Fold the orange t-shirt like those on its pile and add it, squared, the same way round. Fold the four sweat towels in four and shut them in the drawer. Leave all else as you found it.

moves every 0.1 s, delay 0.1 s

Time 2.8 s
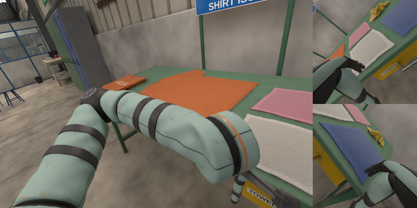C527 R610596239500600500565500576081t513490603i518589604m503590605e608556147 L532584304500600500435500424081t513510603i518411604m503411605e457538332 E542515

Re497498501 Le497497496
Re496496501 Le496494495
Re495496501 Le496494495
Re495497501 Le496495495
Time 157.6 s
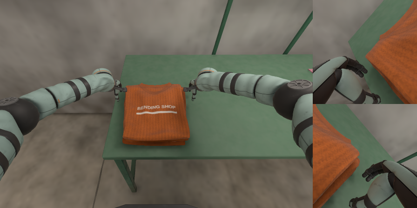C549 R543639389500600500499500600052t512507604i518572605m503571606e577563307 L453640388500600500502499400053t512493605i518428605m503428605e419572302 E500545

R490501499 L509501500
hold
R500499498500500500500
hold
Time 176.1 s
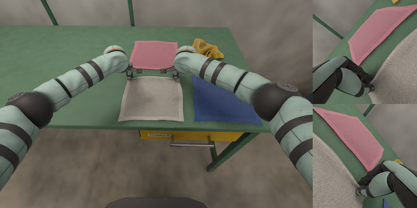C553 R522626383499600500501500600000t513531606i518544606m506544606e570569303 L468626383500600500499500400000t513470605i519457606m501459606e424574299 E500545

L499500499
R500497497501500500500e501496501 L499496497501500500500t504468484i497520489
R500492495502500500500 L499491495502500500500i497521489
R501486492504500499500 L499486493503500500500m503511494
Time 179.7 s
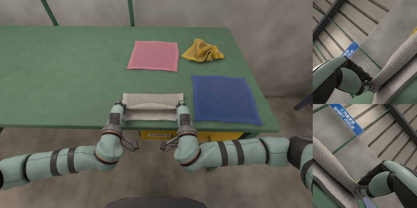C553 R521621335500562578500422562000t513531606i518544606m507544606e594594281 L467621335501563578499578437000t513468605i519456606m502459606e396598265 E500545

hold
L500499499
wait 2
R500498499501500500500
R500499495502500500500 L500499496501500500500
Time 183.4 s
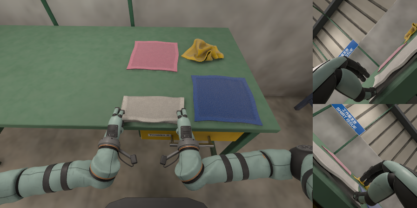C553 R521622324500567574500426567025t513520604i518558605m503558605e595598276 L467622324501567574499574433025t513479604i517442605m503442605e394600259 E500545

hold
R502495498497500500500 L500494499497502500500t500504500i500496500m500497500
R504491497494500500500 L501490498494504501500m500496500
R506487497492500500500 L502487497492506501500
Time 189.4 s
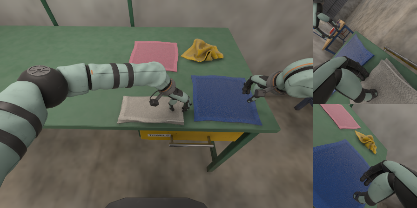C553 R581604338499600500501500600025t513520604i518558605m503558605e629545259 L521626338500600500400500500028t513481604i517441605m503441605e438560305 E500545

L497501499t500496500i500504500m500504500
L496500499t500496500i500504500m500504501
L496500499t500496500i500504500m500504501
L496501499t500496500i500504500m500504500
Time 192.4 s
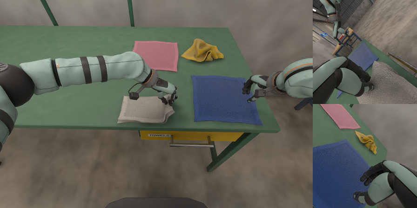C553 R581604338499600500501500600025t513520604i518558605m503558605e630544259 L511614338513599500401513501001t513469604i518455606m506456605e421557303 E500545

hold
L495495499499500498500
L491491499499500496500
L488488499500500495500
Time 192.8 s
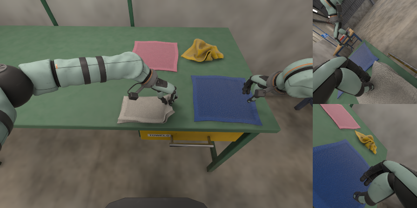C553 R581604338499600500501500600025t513520604i518558605m503558605e629544259 L510613337516599500401516500001t513469604i518455606m506455605e418557302 E500545

L485487499500500493500
L480485500500500491500
L476486499500500489500
L475488499500501488500
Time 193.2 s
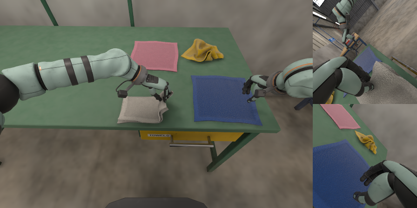C553 R581604338499600500500500600025t513520604i518558605m503558605e630544259 L503607338527596500404527500001t513469604i518455606m506455606e408561297 E500545

L474491499500501487500
L472496500500500487500
L472501500499500488500
L474507499499500489500
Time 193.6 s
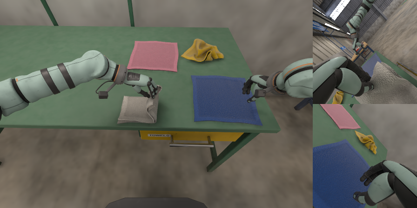C553 R581604338499600500501500600025t513520604i518558605m503558605e630544259 L492604338545589500411545501001t513469604i518454606m506455606e399570289 E500545

L476512499500500489500
L477514499500500490500e497533481
L477515499500500490500e501533481
L478515500500500491500e504529483
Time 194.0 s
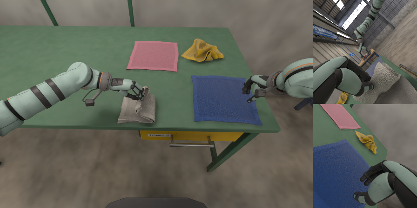C553 R581604338499600500501500600025t513520604i518558605m503558605e630544259 L481610338559581500419559501001t513468604i518454606m506455606e396583280 E500545

L479515499500500491500e507526486
L481515499499500492500e508523488
L485512499500500494500e509518491
L488510499500500495500e509514494
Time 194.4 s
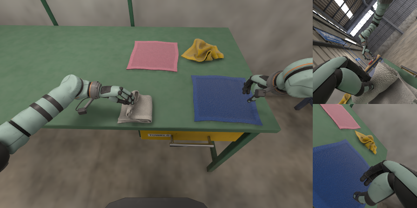C553 R581604338500600500501500600025t513520604i518558605m503558605e630544259 L473616338569573499427569500001t513468604i518454606m506455606e399593274 E500545

L491507499500500496500e507510497
L495503499e505505499
hold
hold
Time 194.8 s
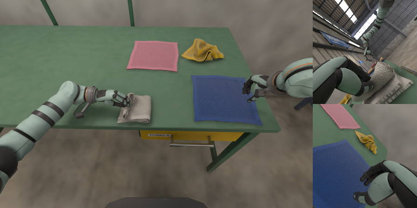C553 R581604338500600500501500600025t513520604i518558605m503558605e630544259 L470619338572569499431572501001t513468604i518454606m506455606e401596272 E500545

hold
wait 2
Lt503475488i498520491m498509495
Lt501489495i499507496m498500497
Lt500506499i500491499m498490499
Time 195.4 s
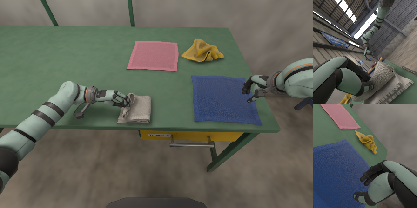C553 R581604338500600500501500600025t513520604i518558605m503558605e630545259 L470619338572570499430572501002t513468604i518454607m504454606e401596273 E500545

Lt500512500m500489499
L500499499t500514501i500487499m500488500
Lt500511501
Lt500504501i500495500m500497501
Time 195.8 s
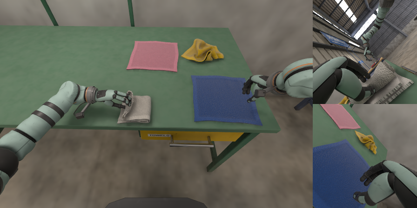C553 R581604338500600500501500600025t513520604i518558605m503558605e630545259 L470619338572570499430572501026t513480604i518442605m504441605e401596273 E500545

hold
Lt500499500i500501500m500501500
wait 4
L494498499
L488498499500500501500e499501499
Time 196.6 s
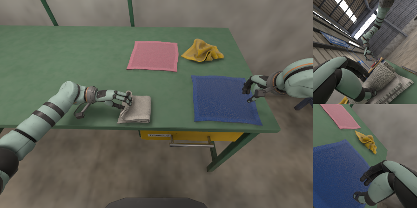C553 R581604338499600500501500600025t513520604i518558605m503558605e630545259 L469619338572570499430572501027t513480604i518441605m504441605e400596272 E500545

L484498499e499502497
L481497499500500502500e499502497
L479496500500499504500e497501496
L480496500500497505500e495501495
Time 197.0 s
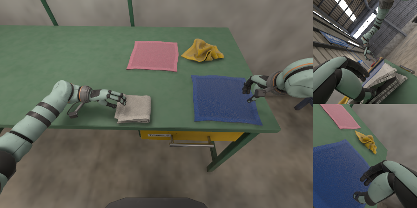C553 R581604338500600500501500600025t513520604i518558605m503558605e630544259 L462619338570572500428570500027t513480604i518441605m504441605e399596270 E500545

L485494500499494507500e493500492
L490491501498492510500e490497492
L493490501498491511500e487493493
L494489501499490510500e485490494
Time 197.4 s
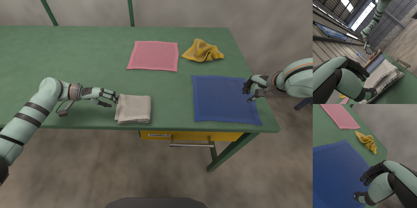C553 R581604338500600500501500600025t513520604i518558605m503558605e630544259 L456617339560580504420560491027t513480604i518441605m504441605e394595266 E500545

L495487501499490510500
L496486500499491510500
L497486501499491509500
L498486501498492509500
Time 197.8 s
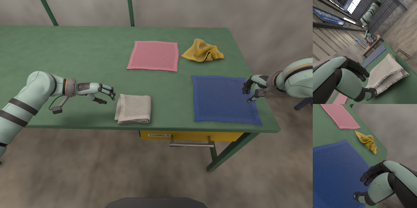C553 R581604338500600500501500600025t513520604i518558605m503558605e630545259 L453612340545588511414547478027t513480604i518441605m504441605e387589264 E500545

L499488501499494507500
L500490500500495505500
L500494499
hold
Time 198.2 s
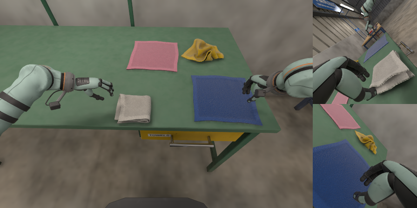C553 R581604338500600500501500600025t513520604i518558605m503558605e630545259 L452608340535593513413538469027t513480604i518441605m504441605e384584265 E500545

L500499499500500500500
hold
B501500500
B508501499
B522504498
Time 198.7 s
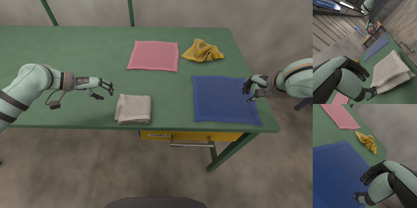C553 R581604338500600500501500600025t513520604i518558605m503558605e630545260 L452608341535593513413538469027t513480604i518441605m504441605e384584267 E500545

B536506497
B546508497
B549508497
B547508496
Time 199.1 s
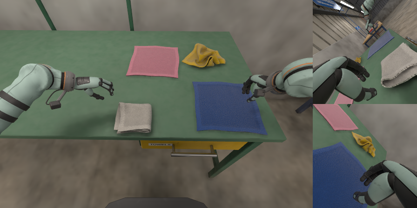C553 R581604338499600500501500600025t513520604i518558605m503558605e629545262 L452608341535593513413538469027t513480604i518441605m504441605e384585269 E500545

B540506497
B527504498
B512502499
hold
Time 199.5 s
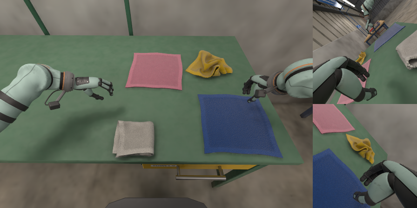C554 R581604336500600499501501600025t513520604i518558605m503558605e630544256 L453608339535593512413537469027t513480604i518441605m504441605e384584262 E500545

hold
hold
hold
hold
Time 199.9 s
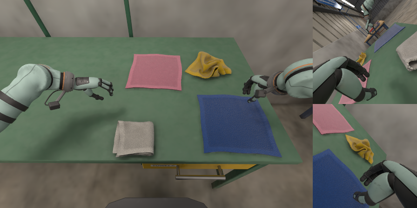C553 R581604338500600500501500600025t513520604i518558605m503558605e630545260 L452607341535593513413538469027t513480604i518441605m504441605e384585266 E500545

hold
hold
hold
hold
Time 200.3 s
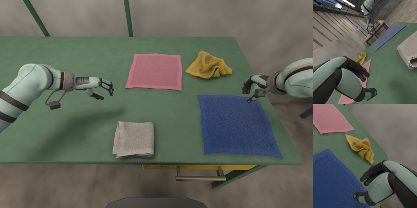C553 R581604338500600500501500600025t513520604i518558605m503558605e630544259 L453608340535593513413538469027t513480604i518441605m504441605e384584265 E500545

R494499502t500498500i500502500m500502500 L501499501499497501500t500501500i500499500m500499500
R487499505 L502499504499494501500
R482499506 L503498505498491502500
R479499507 L503498506497489503500
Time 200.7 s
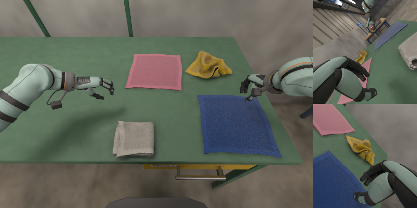C553 R578604339499600500501500600028t513519604i518560605m503559605e628547263 L453608342533593514414536463028t513481604i518440605m504441605e384583265 E500545

R475499509 L504498508497487504500
R472500511 L505499510497485504500
R471501513500499500500 L507499511496484504500
R470501514 L508500512496484504500
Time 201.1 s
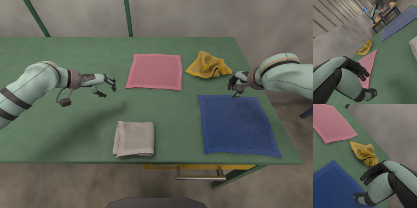C553 R566604344500600499500501600029t513519604i518560605m503560605e622553274 L455608346524596514422528444029t513481604i518440605m504441605e385580269 E500545

R470502515 L508500513497484504500
R471502515501500500500 L508499514496483504500
R471502515 L509499514496483505500
R471503515 L509500515497484505500
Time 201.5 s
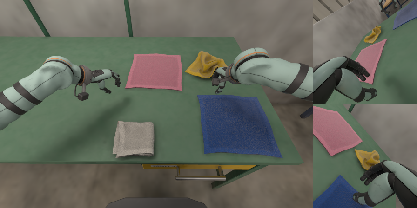C553 R553606351500600499500501600029t513519604i518560605m503560605e612558284 L458609353515598513437519424029t513481604i518440605m504441605e390579276 E500545

R472504515501499500500 L509500516497483504500
R472504516 L509501516496483504500
R473506517500501500500 L510503517496483503500
R473509517500502500500 L511505518496483502500
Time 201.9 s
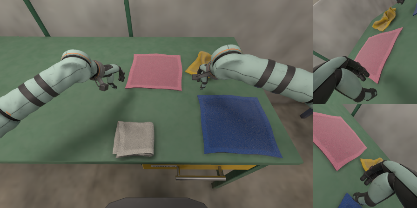C553 R540609358500600500499500600029t513519604i518560605m503560605e600563293 L462610360505599509458511410029t513481604i518440605m504441605e399579284 E500545

R474513516501502500500 L511510518496484502500
R476515516501502500500 L511514518496485502500
R479516515501502500500 L510515517497486501500
R482515513501502500500 L509513515497488501500
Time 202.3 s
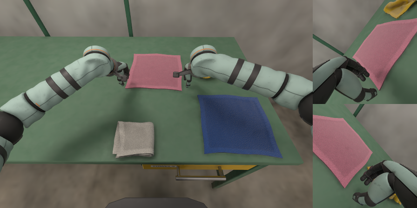C553 R529615366500600499502501600029t513519604i518560605m503560605e587567298 L467616369501600503481503402029t513481604i518440605m504441605e411580291 E500545

R485512510501502500500 L507511512498490501500
R489509508 L506509509499492500500
R494504504 L503504504499496500500
L501500500
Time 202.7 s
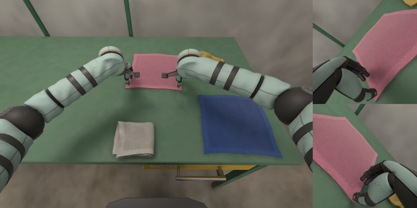C553 R523621371500600500505500600029t513519604i518560605m503560605e580570300 L469621374500600500495500400029t513481604i518440605m504441605e419581294 E500545

hold
hold
R501502499 L500502498
R501505499 L500505499
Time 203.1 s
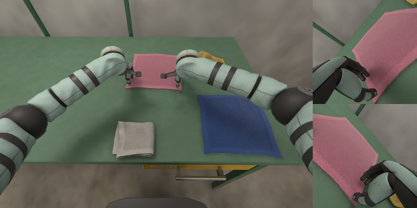C553 R523621371500600500505500600029t513519604i518560605m503560605e580570300 L469621374500600500495500400029t513481604i518440605m504441605e419581294 E500545

R500506499 L500507499
R500507499 L500507499
R501507498 L500506498
R501506498 L500505498
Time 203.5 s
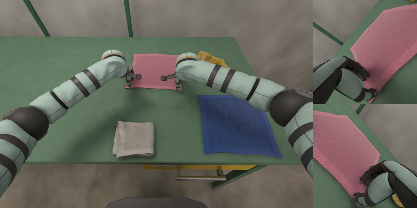C553 R523625371500600500505500600029t513519604i518560605m503560605e580572300 L469625374500600499495499400029t513481604i518440605m504441605e420582293 E500545

hold
R500500499 L500500499
L500501499i500501500
hold
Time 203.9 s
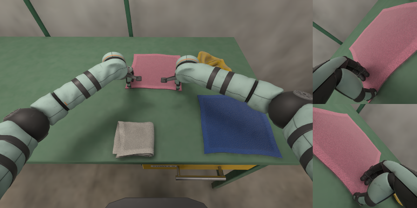C553 R523626371500600500505500600028t513519604i518560605m503560605e579573300 L469626374500600500495500400028t513481604i518440605m504441605e420583294 E500545

Rt500503500i500498500m500498500 Lt500497500i500503500m500502500
Rt500505500i500496500m500496500 Lt500495500i500505500m500504500
hold
Rt500504500i500496500m500496500 Lt500495500i500505500m500504500
Rt500504500i500496500m500496500 Lt500496500i500505500m500504500
Lt500496500i500505500m500504501
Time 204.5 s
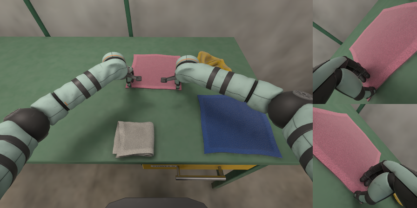C553 R523626371500600500505500600020t513523604i518556605m503556605e579573300 L469626374500600500495500400019t513476605i518445605m504445605e420583294 E500545

Rt500503500i500496500m500496500 Lt500496500i500505500m500504501
Rt500503500i500496500m500496500 Lt500495500i500506500m500504500
Rt500504500i500496500 Lt500495500i500506500m500505500
Rt500504500i500496500m500496500 Lt500494500i500506500m500505500
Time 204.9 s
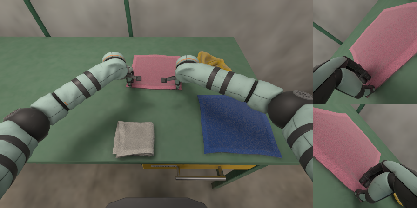C553 R523626371500600500505500600012t513526604i518552605m503551605e579573300 L469626374500600500495500400011t513473605i518450606m504450605e420583294 E500545

Rt500504500i500496500m500496501 Lt500494499i500507499m500505500
Rt500504500i500496500 Lt500494499i500506499m500505500
Rt500505500i500496500m500496500 Lt500493499i500503499m500505500
Rt500505500i500496500m500495500 Lt500498500i500501500m500505500
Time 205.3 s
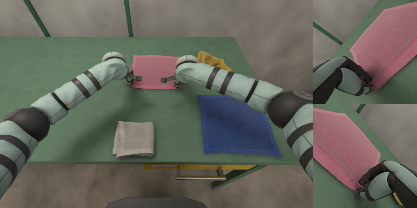C553 R523626371500600500505500600005t513529605i518547605m503547605e579572300 L469626374500600500495500400003t513470605i518455606m504455606e420583294 E500545

Rt500506500i500495500m500495500 Lt500498499m500506499
Rt500503500i500494500m500494500 Lt501491497i499506498m500503498
Rt500502499i500493499m500493499 Lt502479492i499513495m500506496
Rt500506498i500496499m500498499 Lt503469486i498519491m500509494
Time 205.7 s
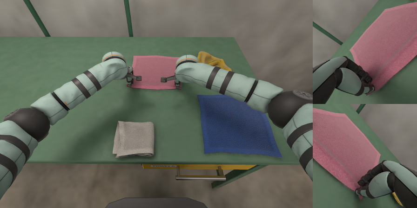C553 R523626372500600500505500600003t513529606i518545606m503544606e579572300 L469626374500600500495500400002t512471605i518455606m504457606e420583294 E500545

Rt501520494i499490496m501495497 Lt504467484i498521490m501511494
Rt503531488i498484493m501492495
Rt504537482i497479489m501489493 Lm503509495
Lt504468484i498521489m503510495
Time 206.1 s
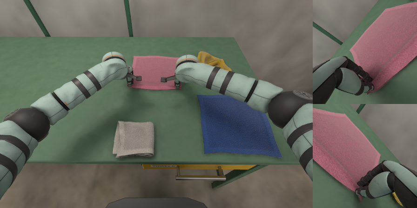C553 R523626372500600500505500600001t513530606i518543606m503544606e579572300 L469626374500600500495500400000t512469605i518456606m501458605e420583294 E500545

hold
hold
R500495497e502495501 L499495497m501511494
R500488494 L499488494500499500500
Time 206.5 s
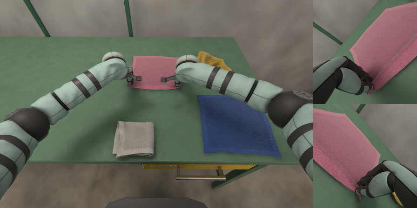C553 R523626371500600500505500600001t513530606i518543606m506544606e580571300 L469626374500600500495500400000t513469605i518456606m503457606e419583294 E500545

R500483490500499500500 L500483488
R501481485 L500481482500499500500
R501484481500499500500 L500484478
R500489479 L500489477500499500500
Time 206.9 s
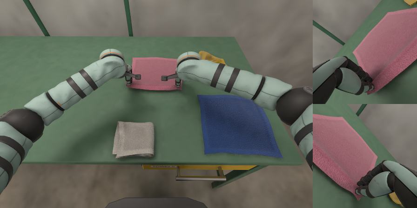C553 R523619366500600501504499600001t513530606i518543606m506544606e585569299 L469619368500600500496500400000t513469605i518456606m505457606e415582291 E500545

R500494482 L500494479
R500497486500499500500 L500497484
R500499491 L500498491
L500499496500499500500
